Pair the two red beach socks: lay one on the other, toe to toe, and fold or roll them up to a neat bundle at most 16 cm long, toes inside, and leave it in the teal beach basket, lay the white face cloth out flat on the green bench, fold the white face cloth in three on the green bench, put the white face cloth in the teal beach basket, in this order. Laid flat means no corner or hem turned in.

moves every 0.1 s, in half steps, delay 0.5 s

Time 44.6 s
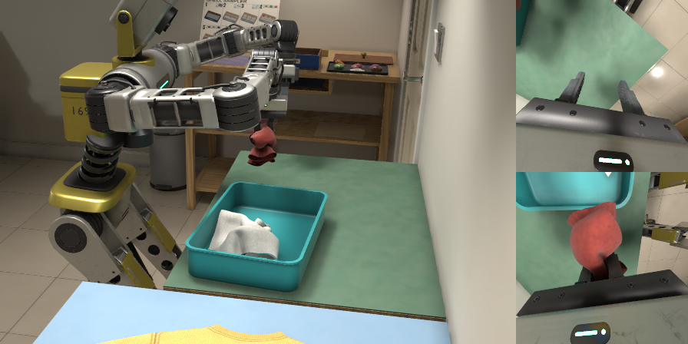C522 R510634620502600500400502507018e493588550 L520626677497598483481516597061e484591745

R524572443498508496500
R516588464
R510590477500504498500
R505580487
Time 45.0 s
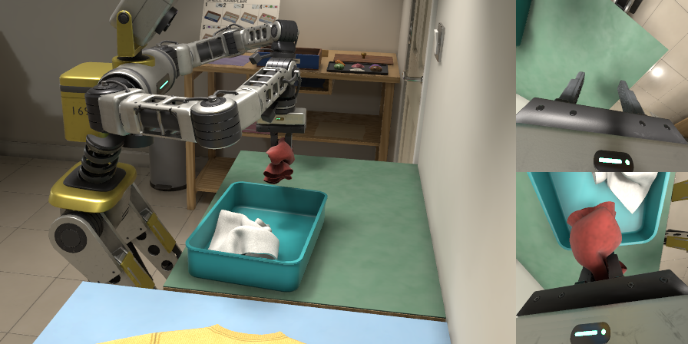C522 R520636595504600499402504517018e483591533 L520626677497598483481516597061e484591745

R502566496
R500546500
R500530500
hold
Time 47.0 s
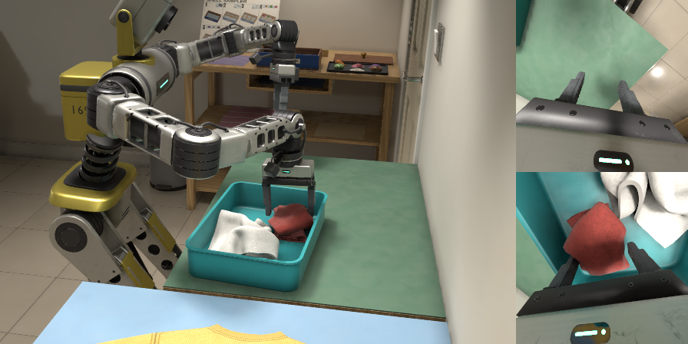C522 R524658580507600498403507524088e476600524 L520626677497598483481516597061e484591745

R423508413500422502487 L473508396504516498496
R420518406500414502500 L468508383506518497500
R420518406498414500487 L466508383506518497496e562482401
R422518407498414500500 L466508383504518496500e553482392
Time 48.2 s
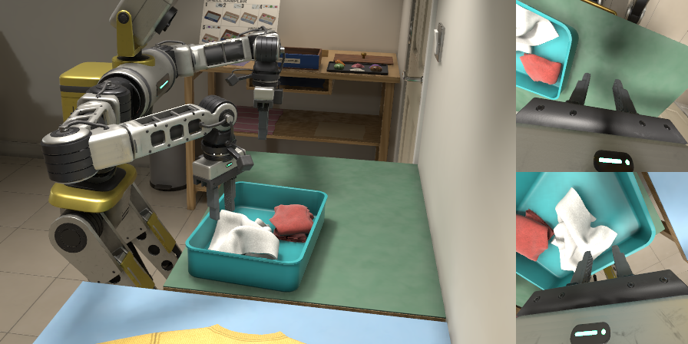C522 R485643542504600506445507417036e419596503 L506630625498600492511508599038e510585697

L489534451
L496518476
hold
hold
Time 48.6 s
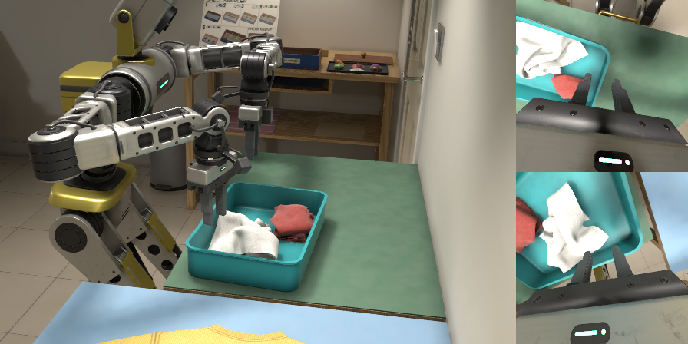C522 R483644540504600505450506413036e418596503 L499637601499600495520506598038e509588672

hold
R500518500505500510500 L500518500500502500500
R500540500510500519500 L500540500500504500500
R502564500517500528500 L498566498500506500500e499524494
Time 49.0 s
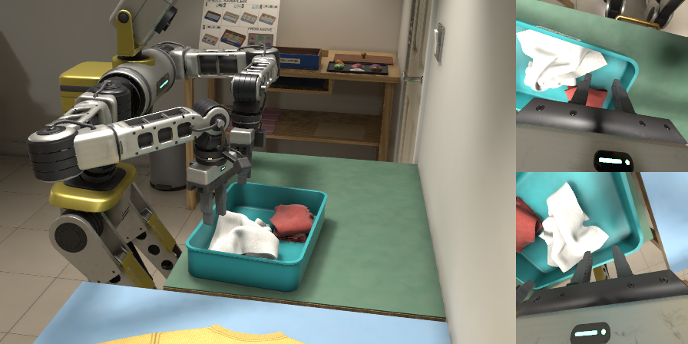C522 R483644541504600505451506413036e418596503 L497644591499600494520506598038e508590666

R502578502522502534500e550514497 L498582496500506500500
R500578502519502530500e546510501 L498580496500506500500
R496568502512502521500e534508501 L498568498
R494548503 L498548500500502500500
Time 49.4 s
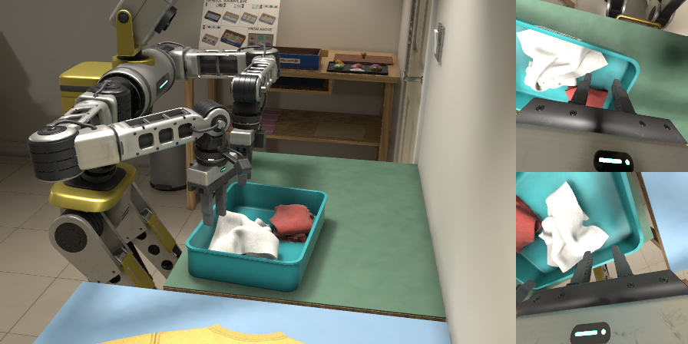C522 R483645541501600507450506413036e419596503 L497645591499600494520506598038e508591666

R498524502500500502500 L500528500
R500510504500500500500 L500512496
R503508508500500500490 L499508492500500500488
R505508510500500500490 L497508488
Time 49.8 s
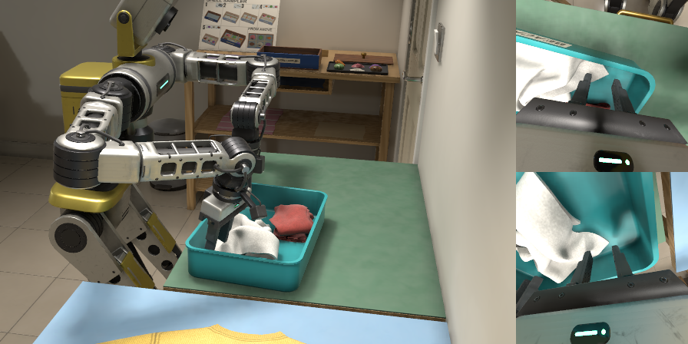C522 R483661541478595521448507415036e429599503 L497661591499600494525506597038e508598665

R505508508500500500490 L499508492502500500490
R505510508500500500490 L497508490502500500490
R503510508498500502492 L497508492502500500492
R503510508500500502492 L497510490500500502492
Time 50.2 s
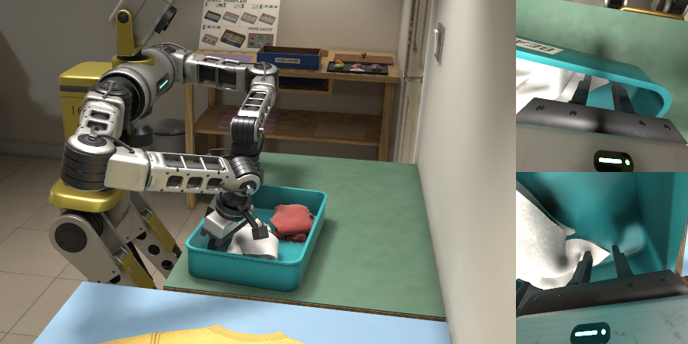C522 R483667541474594523447506415037e432600504 L496668590499600494526506596035e507602664

R503510508 L499510492
R503510506500500500495 L499510494502500500495
L500510496
hold
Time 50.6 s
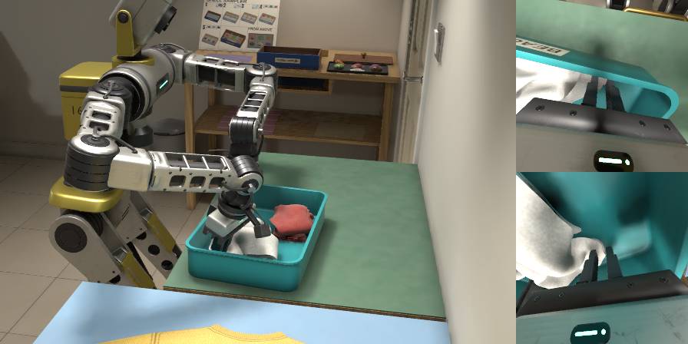C522 R484667544475594523447507415008e433600504 L496667588499600494526506596006e506602662

hold
R498502500 L500502498
R498492500 L500492498
R500478500498500500500 L500476500
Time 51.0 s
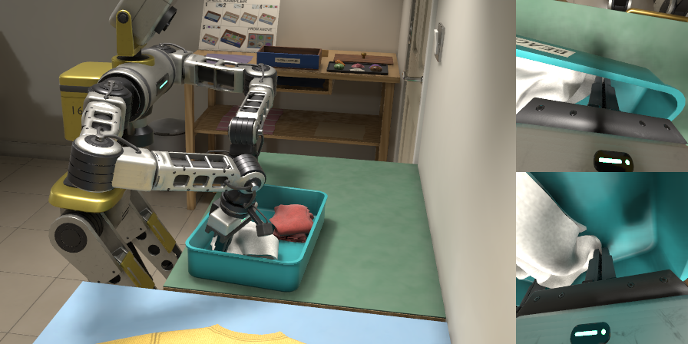C522 R485667545474594523447507415003e434600504 L496667587499600494526506596003e506602660

R504460500498500498500 L500458502500498500500
R508444497495504494500 L506444501500492498500
R512434495493506491500 L512432501500488496500
R517422490490508485500 L516420502499482494500
R523410490488512481500 L519408504499476492500
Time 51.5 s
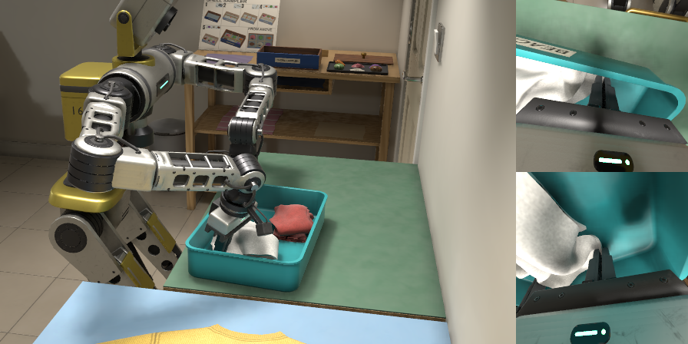C522 R485666545474594523447507415003e434600504 L496667586499600495526506596003e506602660

R529398489486514477500 L525396506499470490500
R533388491485516475500 L529386507497466488500e493432511
R535382492485518471500 L531380511495462486500e487422513
R538378494485520469500 L534378517494460484500
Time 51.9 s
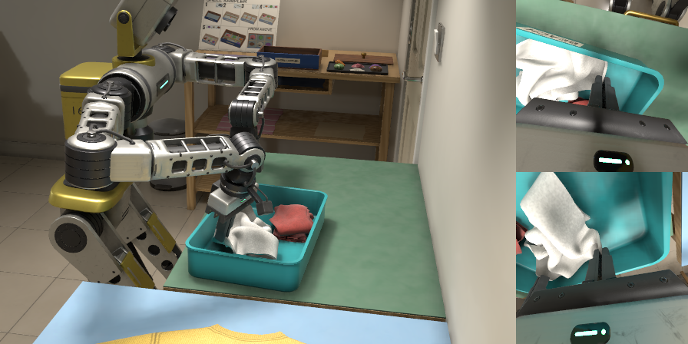C522 R486655544479596520446506416003e432598504 L497655587501600494521506598003e506596661

R542378498487520467500e531466507 L538380520492460483500
R545382503489520467500 L543382526492460481500
R544392516489518471500 L544392538492464481500
R545404530491514475500 L545404546490470481500
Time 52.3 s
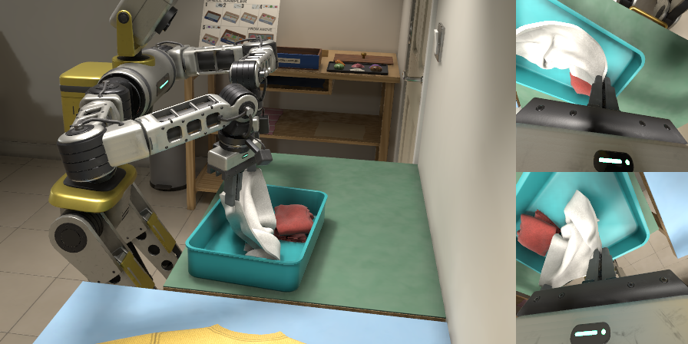C522 R493632542498599512439508421003e431595504 L502632588509599494500506600003e506583663

R551418543496510476500 L548418557490476481500
R552430555498508480500e547444529 L551430567492480483500
R553444569500506482500e540434536 L556444577492484485500
R558458578500504482500e546442541 L559456586494490484500e500488580
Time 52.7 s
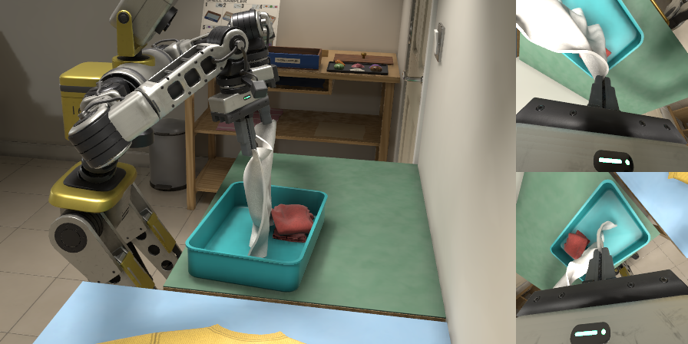C522 R501605541523597500430517430003e438588505 L511605593524597493471514595003e502567667

R565474588498504484500e561456550 L566472594495492486500e501498588
R568486598499502488500e570464559 L571486599497494488500
R573496603499500488500e571470567 L573498605499498488500
R577504605499500488500e568476573 L577504605497500488500
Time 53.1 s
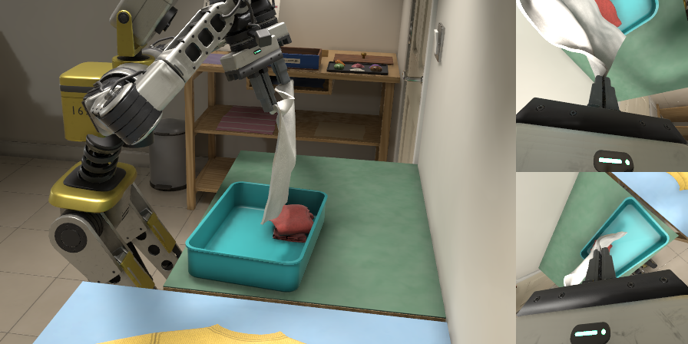C522 R512586550539592494428526436003e451577511 L521586605539592493456525586002e500558678

R582510598499500486500e564484576 L582510598497500488500
R590514589498500484500e558492574 L588514590499498486500
R595520579498498482500 L594520577498498484500
R599524568498498480500 L599522568496500480500
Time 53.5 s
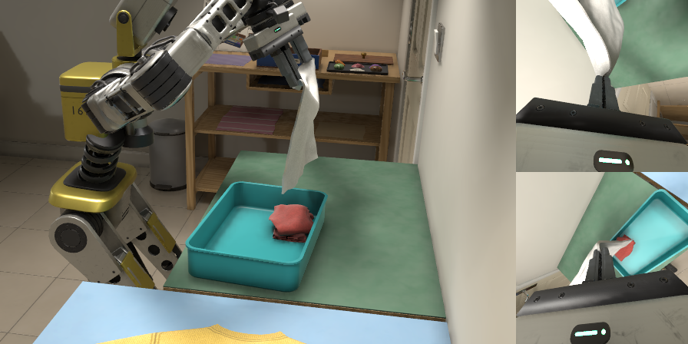C522 R528579573549587492430534438003e467564526 L537579629550586492454534582002e500559702

R606526555498500478500 L604526558496500478500
R609530545496500478500 L605528547496500478500
R604532534496500478500 L604528536496500478500e507530507
R599530524496500478500 L597528524496500478500
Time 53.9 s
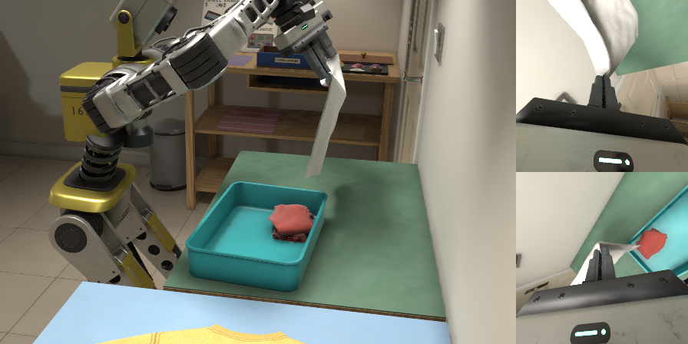C522 R546581594558581490433540437003e481562544 L556581650558581491457540581002e499567717

R590528515498498478500 L586526515496500480500
R579526508498498480500 L577526508496500482500
R565522503496500484500 L565520503496500484500
R551518503497500488500 L550516501497500488500
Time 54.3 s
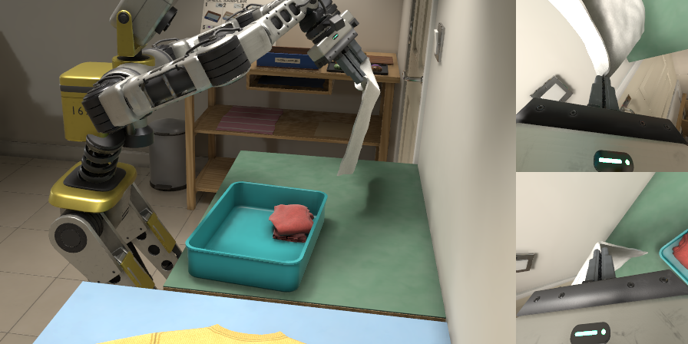C522 R566586606568573488439547436003e488566556 L576587661568573489463547580002e500574722

R536514500499500492500 L534510501497500490500
R526510497499500494500 L524506500
R514504499 L512502499500500496500
hold
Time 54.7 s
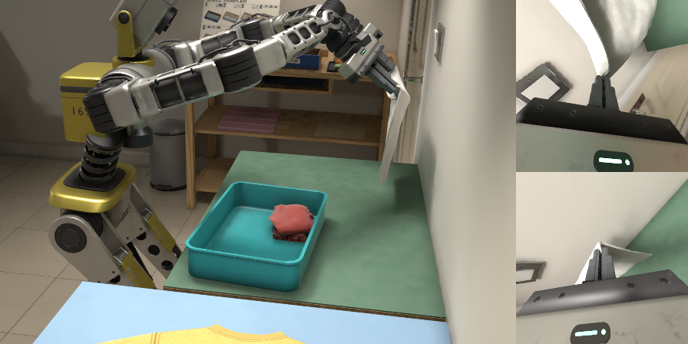C522 R586593610578562487447554435003e494572567 L595593666577562488470553579002e502581720

hold
hold
hold
hold
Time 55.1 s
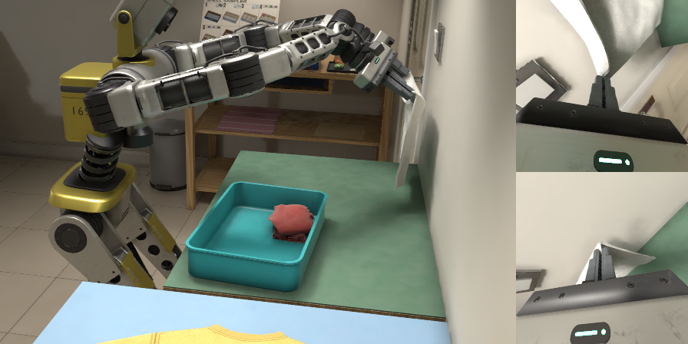C522 R595596611582556486450556434003e496576572 L604596667581557487474556578002e504584717

hold
hold
hold
hold
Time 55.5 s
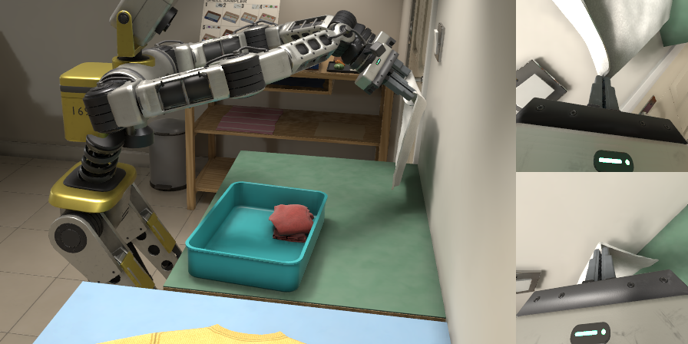C522 R595596611582556486450556434003e496577573 L605596667582556487474556579002e504584717

hold
hold
hold
hold
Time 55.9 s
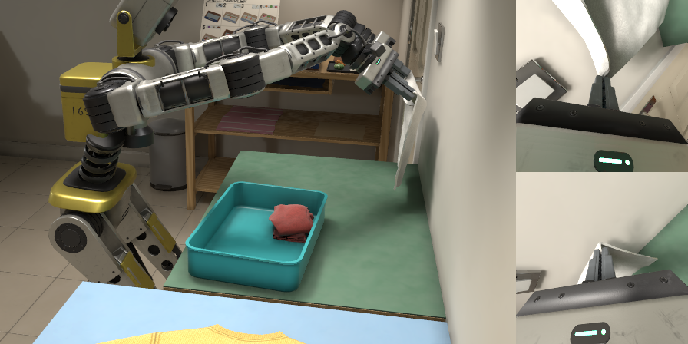C522 R595596611582556486450556434003e496577573 L604596667582556487474556578002e504584717

hold
hold
R492504501 L492504501
R482510504 L482512504
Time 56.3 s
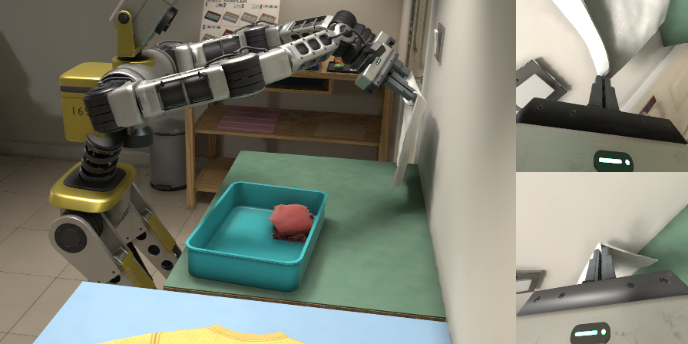C522 R595596611582556486450556434003e496577573 L604596667582556487474556578002e504584717

R466520505 L467522507500502502500e485502534
R453532509500500504500 L453532509500502504500
R441546510503500510500 L441544510501500508500
R433556511503500514500 L433558513501500514500
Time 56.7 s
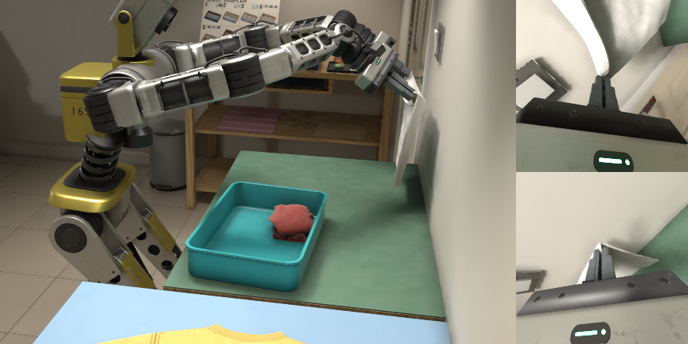C522 R595596611582556486450556434003e496577572 L604596667582556487474556578002e504584717

R427562512502500518500e495506470 L427562514502500518500
R421566514502500522500e496506476 L421566514502500522500
R417570515504500524500 L417570517504500524500
R415572513505500526500 L417570517505500526500
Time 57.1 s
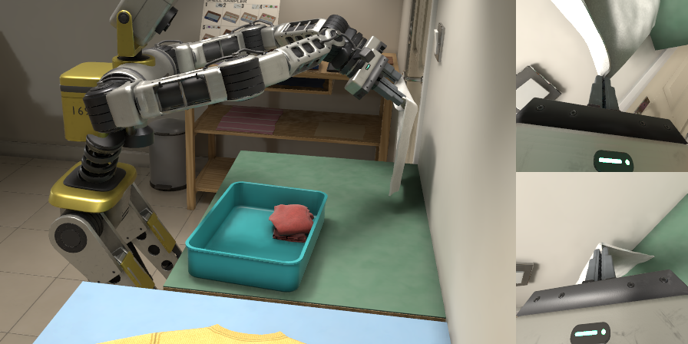C522 R588600612581557486450556434003e495577567 L597600668581557487474556579002e501585724

R415570513505500526500 L415572517505500528500e477510529
R415572515505500528500 L413572517505500528500e477508527
R415572515505500528500 L413570517505500526500e476508525
R413572513505500528500 L415572517505500526500
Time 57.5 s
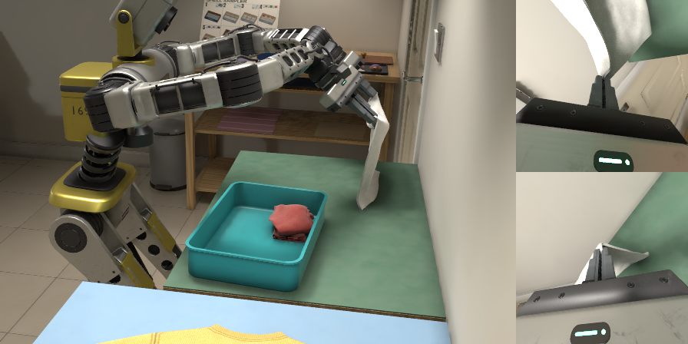C522 R570615615572568488442550435003e494580558 L579616671572568488466550580002e494590735

R413570513503502526500 L415572517505500528500
R415570515503502526500e504526502 L415572517505500528500
R415570515505500528500 L415570517505500526500
R415568513505500526500 L415566519505500526500
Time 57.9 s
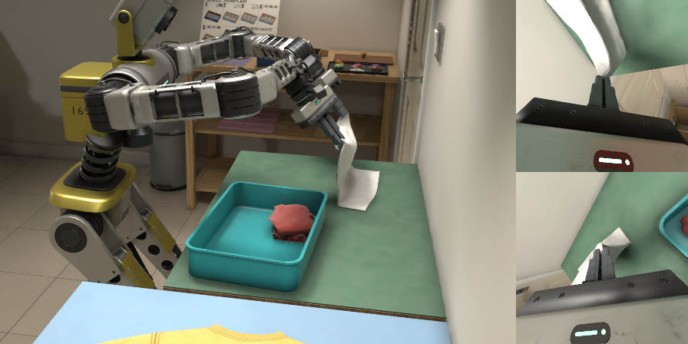C522 R551631618558581491434540437002e494585555 L560631675558581490458540581002e489592742

R419558510504500524500 L419558518505500526500
R423546510504500522500 L423548518504500524500
R426536508502500520500 L427536518504500520500
R428530507502500520500 L429528517504500518500
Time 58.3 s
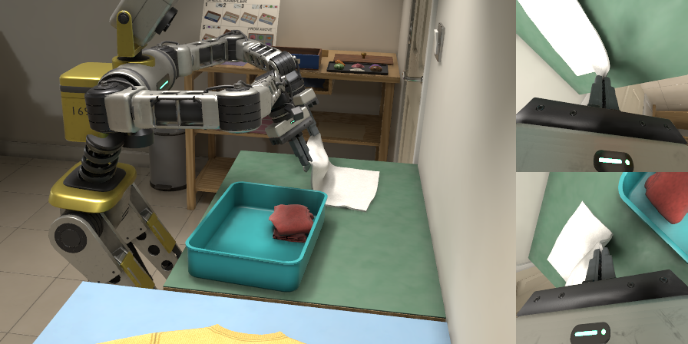C522 R534645620543590493427530438002e495590554 L543645678543590492452530582002e485595745

R429526509502500520500 L432526519504500518500
R434524507502500518500e500514502 L436524519504500518500
R448518505501500514500 L451518513503500514500
R466512501501500510513 L467512509503498510512
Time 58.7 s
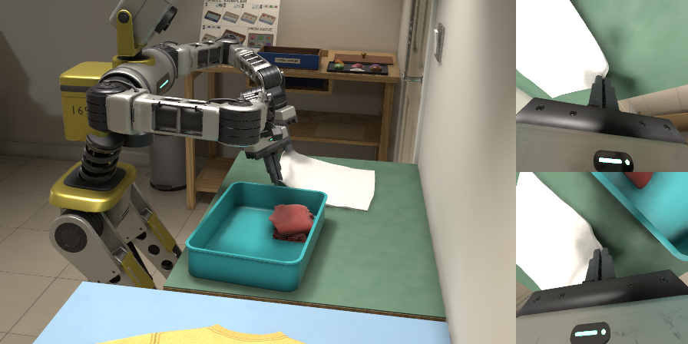C522 R516658623527596496423519439002e495598553 L525658682526596495447518583002e480598749

R479506496 L481506512503498506500
R487502489500500502524 L489502515502500502524
R489500489 L493500513
R489500489 L495498513
